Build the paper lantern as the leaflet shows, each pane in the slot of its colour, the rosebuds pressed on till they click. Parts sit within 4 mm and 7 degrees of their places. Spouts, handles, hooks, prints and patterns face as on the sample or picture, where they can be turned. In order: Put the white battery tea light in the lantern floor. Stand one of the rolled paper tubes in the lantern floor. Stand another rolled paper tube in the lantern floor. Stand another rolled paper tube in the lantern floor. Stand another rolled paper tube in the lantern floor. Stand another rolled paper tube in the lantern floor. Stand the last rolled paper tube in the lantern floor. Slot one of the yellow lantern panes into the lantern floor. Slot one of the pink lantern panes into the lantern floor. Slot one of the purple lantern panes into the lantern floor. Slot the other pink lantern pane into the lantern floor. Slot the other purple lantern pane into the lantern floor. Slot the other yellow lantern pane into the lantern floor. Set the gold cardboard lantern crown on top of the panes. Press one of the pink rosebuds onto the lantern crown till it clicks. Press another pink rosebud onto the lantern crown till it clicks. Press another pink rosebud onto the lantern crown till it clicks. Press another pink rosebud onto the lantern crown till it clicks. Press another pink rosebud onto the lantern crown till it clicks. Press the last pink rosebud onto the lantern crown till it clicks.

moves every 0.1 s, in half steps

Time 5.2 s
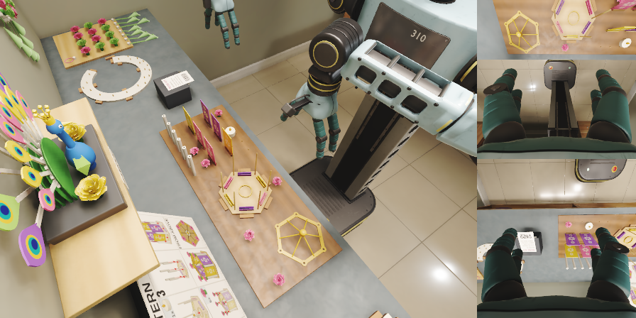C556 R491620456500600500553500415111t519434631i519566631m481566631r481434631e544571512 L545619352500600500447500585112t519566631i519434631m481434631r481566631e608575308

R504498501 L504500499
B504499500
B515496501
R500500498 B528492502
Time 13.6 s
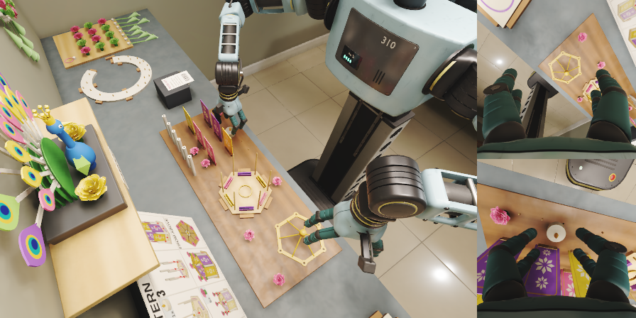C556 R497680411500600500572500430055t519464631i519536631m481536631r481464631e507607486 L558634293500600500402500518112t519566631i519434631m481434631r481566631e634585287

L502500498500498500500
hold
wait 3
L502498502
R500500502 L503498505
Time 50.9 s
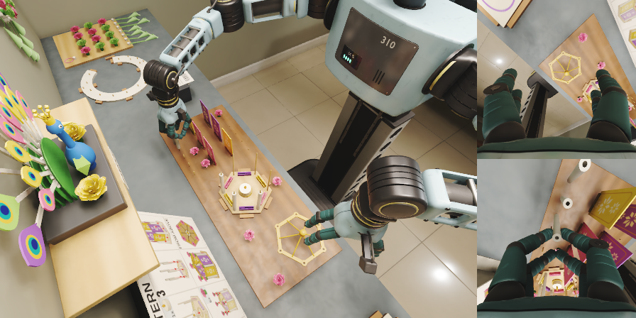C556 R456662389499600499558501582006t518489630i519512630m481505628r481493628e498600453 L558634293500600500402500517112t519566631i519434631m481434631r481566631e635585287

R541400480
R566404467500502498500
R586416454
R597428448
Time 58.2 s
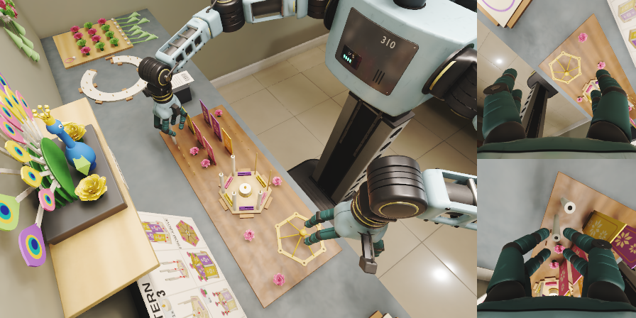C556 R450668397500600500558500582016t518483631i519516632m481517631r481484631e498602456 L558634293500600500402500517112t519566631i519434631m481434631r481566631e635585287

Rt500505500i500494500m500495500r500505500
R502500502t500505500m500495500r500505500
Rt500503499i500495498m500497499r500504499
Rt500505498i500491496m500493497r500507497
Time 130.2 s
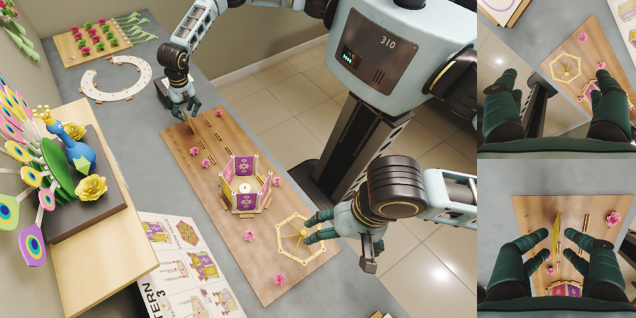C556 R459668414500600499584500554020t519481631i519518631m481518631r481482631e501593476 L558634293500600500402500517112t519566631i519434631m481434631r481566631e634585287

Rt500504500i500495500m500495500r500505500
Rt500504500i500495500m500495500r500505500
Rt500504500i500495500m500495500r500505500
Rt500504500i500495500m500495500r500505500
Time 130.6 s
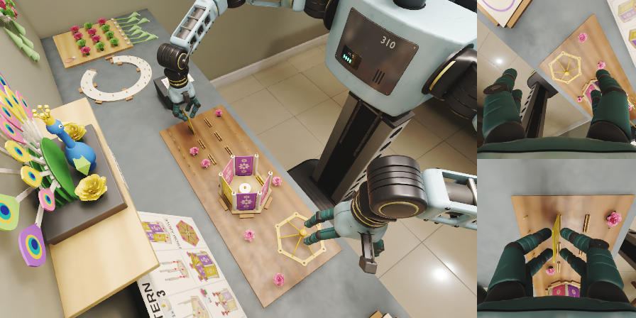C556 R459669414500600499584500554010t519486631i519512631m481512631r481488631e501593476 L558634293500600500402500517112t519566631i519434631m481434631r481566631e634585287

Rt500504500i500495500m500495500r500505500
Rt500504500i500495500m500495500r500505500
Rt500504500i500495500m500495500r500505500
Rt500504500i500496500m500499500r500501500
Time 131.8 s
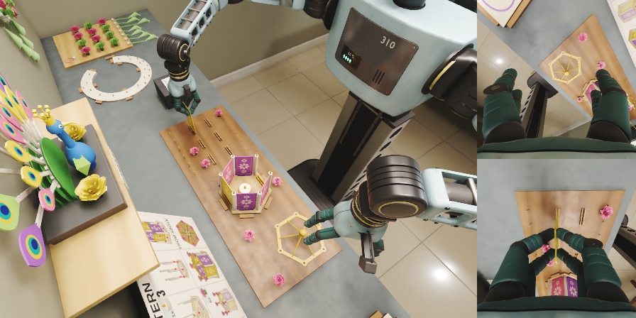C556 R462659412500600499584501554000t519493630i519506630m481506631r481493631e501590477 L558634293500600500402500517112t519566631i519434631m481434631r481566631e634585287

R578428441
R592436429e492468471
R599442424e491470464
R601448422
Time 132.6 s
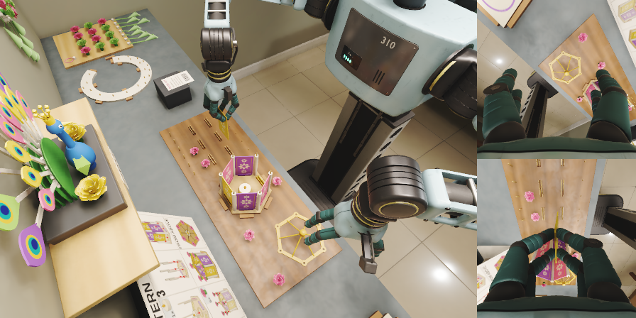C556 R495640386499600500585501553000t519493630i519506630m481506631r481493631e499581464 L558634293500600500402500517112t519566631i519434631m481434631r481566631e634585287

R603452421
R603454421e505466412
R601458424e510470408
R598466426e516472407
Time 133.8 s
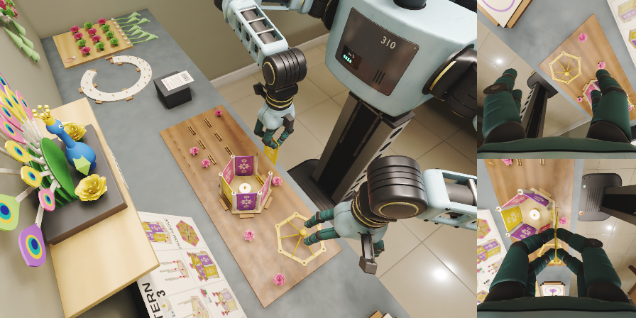C556 R527637360500600500585500553000t519493630i519506630m481506631r481493631e503576432 L558634293500600500402500517112t519566631i519434631m481434631r481566631e634585287

hold
hold
hold
hold
R499498506
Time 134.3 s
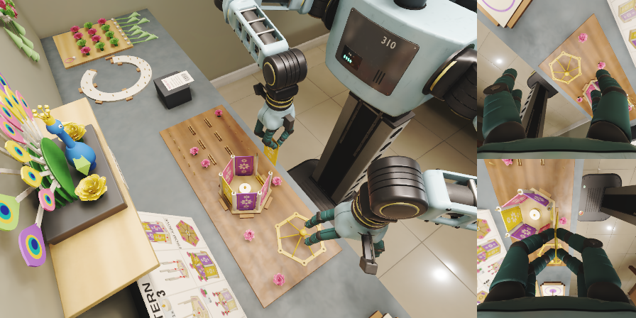C556 R527637360500600500585500553000t519493630i519506630m481506631r481493631e503576432 L558634293500600500402500517112t519566631i519434631m481434631r481566631e634585287

hold
hold
hold
R497512504498500502500
R496530501495502503500
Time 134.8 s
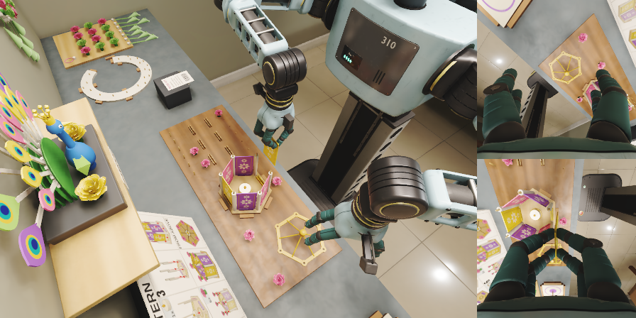C556 R527637360500600500585500553000t519493630i519506630m481506631r481493631e503576433 L558634293500600500402500517112t519566631i519434631m481434631r481566631e634585287

R490558498493502503500
R486582496493502503500
R485598494
R485602494
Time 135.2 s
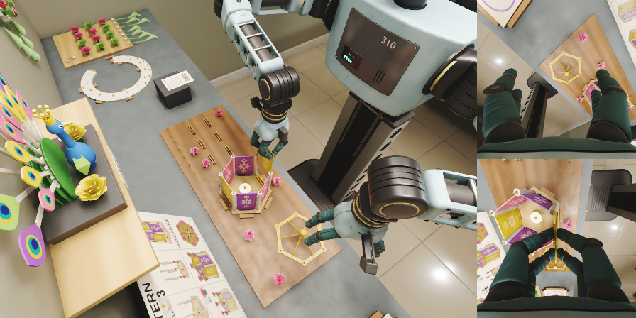C556 R525650359498600497585503552000t519493630i519506630m481506631r481493631e502582432 L558634293500600500402500517112t519566631i519434631m481434631r481566631e634585287

R490584497498500502500
R496558499i500486493
R500530502
hold
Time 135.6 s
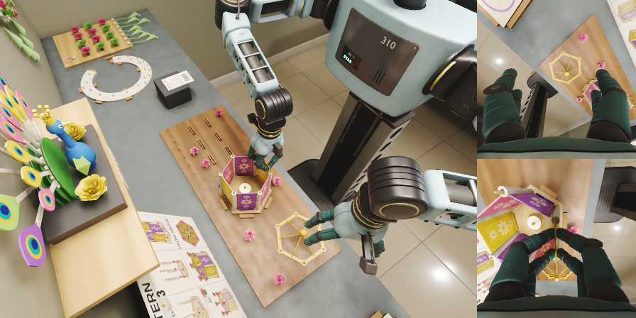C556 R524662358498600496585504552000t519493630i519506630m481506631r481493631e502588431 L558634293500600500402500517112t519566631i519434631m481434631r481566631e635585287

hold
hold
R502508502t500507497i500488495m500485493r500515493
R502516502t500505498i500491496m500488494r500512494
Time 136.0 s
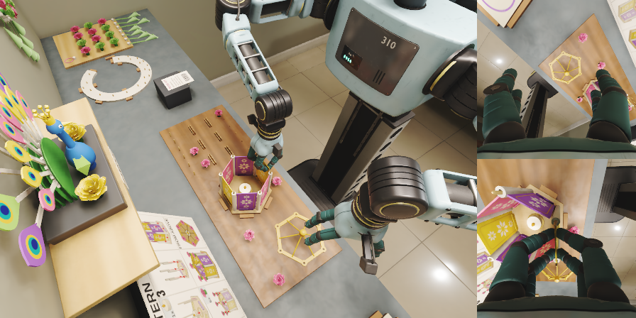C556 R524663358497600496585504552000t519493630i519506631m481506631r481493631e502588431 L558634293500600500402500517112t519566631i519434631m481434631r481566631e634585287

R502522502t500504499i500493497m500490496r500510496
R499520504t500503499i500494497m500492496r500508496
R499514504t500502499i500496498m500493497r500507497
Rm500494497r500506497
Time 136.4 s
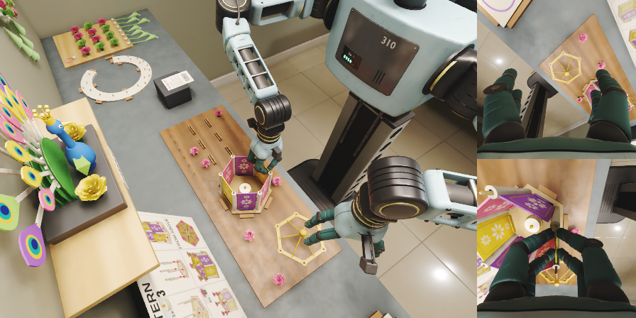C556 R523666358497600496585504552000t519492631i519506631m481507631r481493631e502590430 L558634293500600500402500517112t519566631i519434631m481434631r481566631e634585287

Rt500502499i500497498
Ri500497499r500505498
Rt500501500m500495498
Ri500498500m500496499r500504499 Lt500494500i500506500m500506500r500494500
R500498502i500499500m500499500r500501500 L499502504t500488500i500512500m500512500r500488500
R500494502t500499500i500501500m500501500r500499500 L499504506t500488500i500512500m500512500r500488500
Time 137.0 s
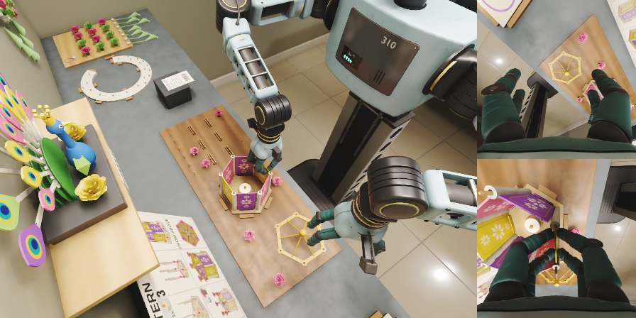C556 R523666358497600496585504552000t519491631i519507631m481507632r481492632e502590430 L558634293500600500402500517099t519557631i519442631m481442631r481558631e634585287

R502490502t500497500i500503500m500503500r500497500 L498510510500498500500t500489500i500511500m500511500r500489500
R501482504t500495499i500505499m500505499r500495499 L498514516t500489500i500511500m500511500r500489500
R496460512t500488500i500513500m500513500r500487500 L497522520500496500500t500489500i500511500m500511500r500489500
R488438523t500491500m500512500r500489500 L494530523498494500500t500489500i500511500m500511500r500489500
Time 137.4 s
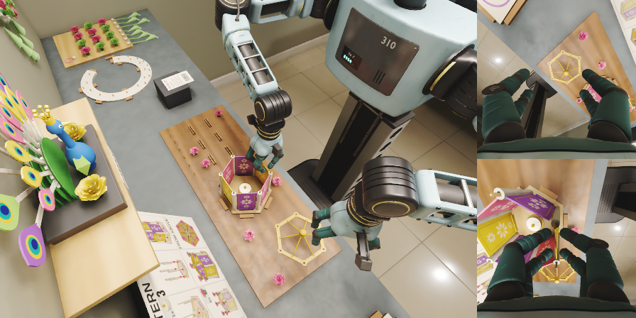C556 R523662359497600496585505552016t519483631i519515631m481516631r481484631e501589431 L557638295500600500401500516073t519544631i519455631m481455631r481545631e634586287

R473424546502500500500m500508500 L492538527498494500500t500489500i500511500m500511500r500489500
R457426572 L491542531500492500500t500489500i500511500m500511500r500489500
R443440595502498498500 L491544535500492500500t500488500i500511500m500511500r500489500
R435458607e489478612 L490546537500492500500t500489500i500512500m500512500r500488500
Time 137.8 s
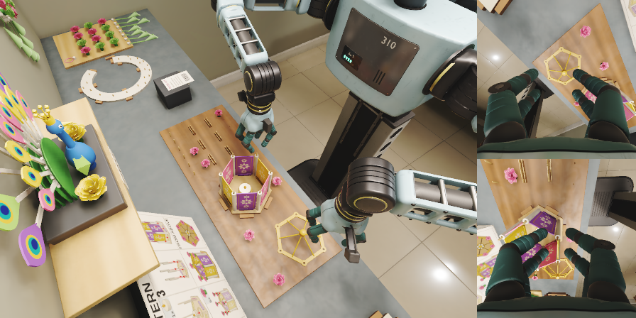C556 R515650371497600496585504552025t519480631i519521631m481521631r481479631e499583444 L556645300500600500401500511046t519529631i519467632m481467632r481533632e631588286

R431472611504500499500 L490548537500492500500t500494500i500510500m500510500r500490500
R430482615504500499500 L491548535500492500500t500496500i500506500m500506500r500494500
R430486615 L491548535500492500500t500497499i500504499m500504499r500496499
R430488615504500499500 L491548535500492502500t500499499
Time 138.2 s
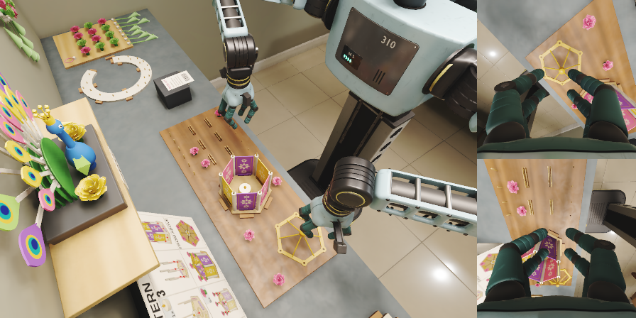C556 R503647390498600497585503552025t519480631i519521631m481521631r481479631e499581465 L554654306501600500400501506032t519524631i519475631m481475631r481525631e627590286

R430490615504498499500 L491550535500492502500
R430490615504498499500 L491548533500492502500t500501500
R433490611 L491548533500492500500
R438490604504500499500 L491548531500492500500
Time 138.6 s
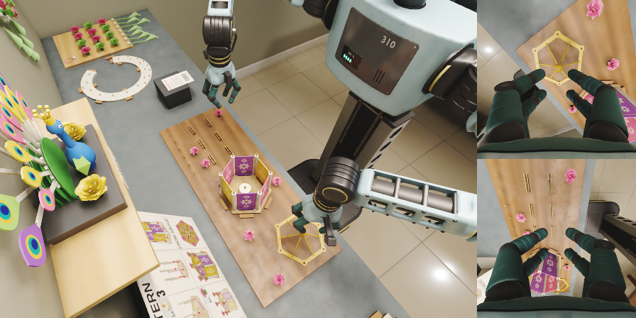C556 R490645409499600498585501553025t519480631i519521631m481521631r481479631e504584484 L552663312501600500400501501032t519524631i519476631m481476631r481524631e623593287

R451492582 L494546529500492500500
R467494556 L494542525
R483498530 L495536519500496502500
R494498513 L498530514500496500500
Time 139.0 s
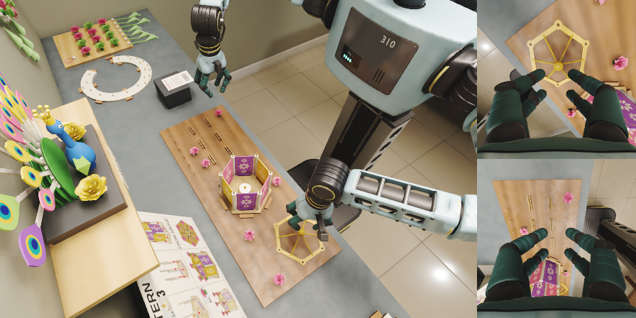C556 R485644419500600500585500553025t519480631i519521631m481521631r481479631e508585492 L550670316500600500400500498032t519524631i519476631m481476631r481524631e619596287

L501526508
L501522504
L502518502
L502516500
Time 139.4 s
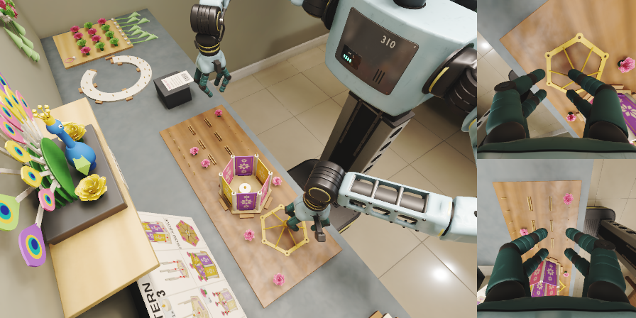C556 R484644419500600500585500553025t519480631i519521631m481521631r481479631e508585492 L550674317501600500400501497032t519524631i519476631m481476631r481524631e617598288

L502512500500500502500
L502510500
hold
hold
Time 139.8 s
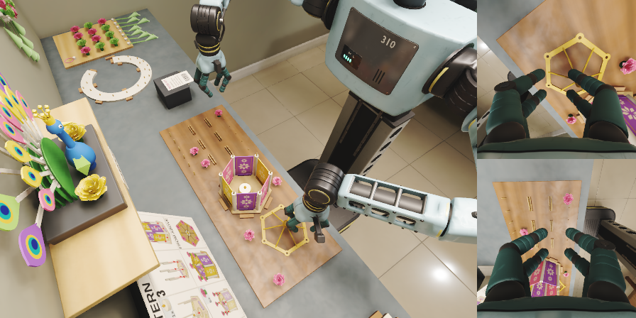C556 R484644419500600500585500553025t519480631i519521631m481521631r481479631e508585492 L550676317500600499400500497032t519524631i519476631m481476631r481524631e617599288

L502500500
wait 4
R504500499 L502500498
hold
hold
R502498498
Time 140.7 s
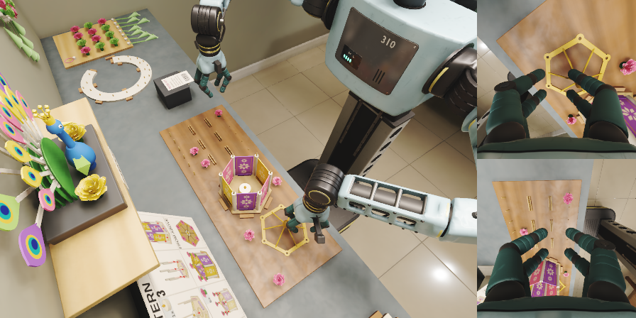C556 R485644418500600500585500553025t519480631i519521631m481521631r481479631e508585492 L550676317500600499400500497032t519524631i519476631m481476631r481524631e617599288

hold
hold
L495488505
L484478512e479490503
L462472525e456486508
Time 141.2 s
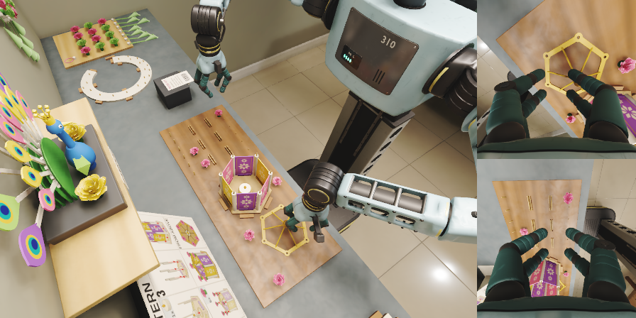C556 R485644418500600500585500553025t519480631i519521631m481521631r481479631e508585491 L549675317500600500400500497032t519524631i519476631m481476631r481524631e616598288

Re499494496 L444474536502502500500
L448490535
L462506527
L482520513
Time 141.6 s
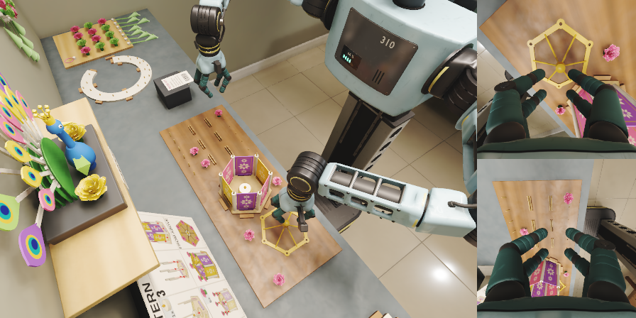C556 R484644418500600500585500553025t519480631i519521631m481521631r481479631e508585491 L540672323501600500400501497032t519524631i519476631m481476631r481524631e607597290

L495524505
L502518500
hold
hold
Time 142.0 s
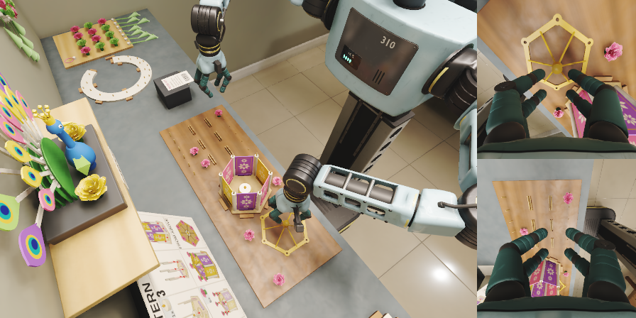C556 R485644418500600500585500553025t519480631i519521631m481521631r481479631e508585491 L539676323500600500400500497032t519524631i519476631m481476631r481524631e605599291

hold
hold
L502510500t500489500i500511500m500511500r500489500
L502522500t500498499i500504499m500504499r500496499
L502530500t500497500i500503500m500503500r500497500
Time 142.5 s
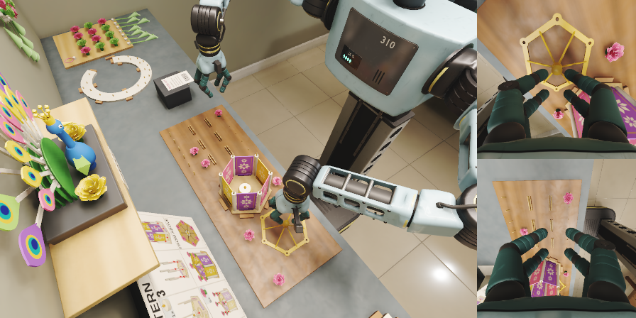C556 R485644418500600500585500553025t519480631i519521631m481521631r481479631e508585491 L539678323500600500400500497021t519518631i519481631m481481631r481519631e605600291

L502530500t500496500i500504500m500504500r500496500
L502520500t500497501i500503501m500503501r500497501
L502510500t500496501i500504501m500504501r500496501
Lt500499500i500501500m500501500r500499500
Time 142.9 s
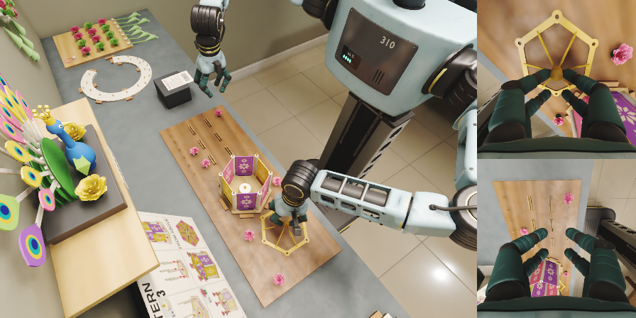C556 R485644418500600500585500553025t519480631i519521631m481521631r481479631e508585491 L539682323500600500400500497016t519516631i519484631m481484631r481516631e605602292

Lt500496498i500506498m500506498r500495498
Lt500493497i500511496m500510496r500490496
Lt500492497i500513495m500511495r500489495
Li500512495
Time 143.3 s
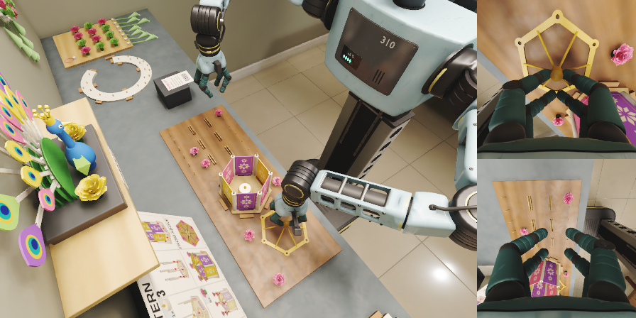C556 R485644418500600500585500553025t519480631i519521631m481521631r481479631e508585491 L539682323500600500400500497013t519515630i519486631m481493628r481507628e605602292

L502496500t500491497i500513495m500505498r500495498
L502486500
L502472500
L502446500
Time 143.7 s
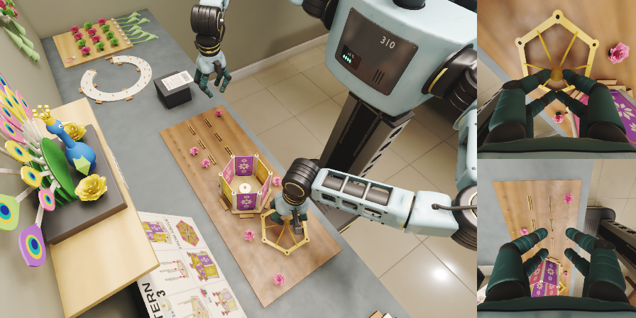C556 R485644418500600500585500553025t519480631i519521631m481521631r481479631e508585491 L539679323500600500400500497013t519514630i519485631m481494628r481507628e605601291

L502424500
L502406500
L502398500
L502396500
